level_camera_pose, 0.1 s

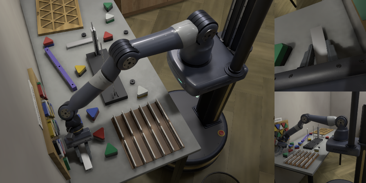R -235 1150 457, 28 72 -64, -92 1 -39, 30. Base. Camera 1167, -1 82 57, 100 1 0
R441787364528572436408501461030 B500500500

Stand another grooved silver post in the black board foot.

R441786364528572436408501461000
